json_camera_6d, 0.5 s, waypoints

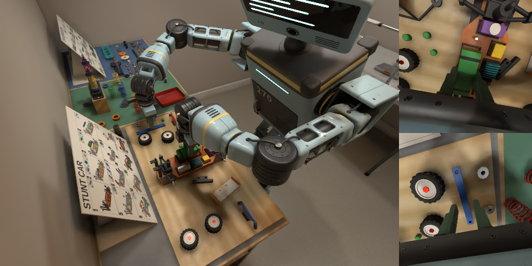R -233 -48 974, -3 68 73, -47 -66 59, 32. L -46 66 826, -5 68 73, 47 66 -58, 33. Base. Camera 742, 4 -68 -73
{"right": {"position": [-0.233, -0.048, 0.974], "rotation": [-0.884, 0.325, -0.336, -0.466, -0.659, 0.590], "gripper": 0.032}, "left": {"position": [-0.046, 0.066, 0.826], "rotation": [0.881, -0.318, 0.350, 0.471, 0.660, -0.585], "gripper": 0.033}, "base": [0.000, 0.000, 0.000]}

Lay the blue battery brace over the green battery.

{"right": {"position": [-0.233, -0.031, 0.988], "rotation": [-0.880, 0.327, -0.345, -0.473, -0.662, 0.581], "gripper": 0.032}, "left": {"position": [-0.045, 0.073, 0.831], "rotation": [0.881, -0.318, 0.350, 0.471, 0.660, -0.585], "gripper": 0.000}, "base": [0.000, 0.000, 0.000]}
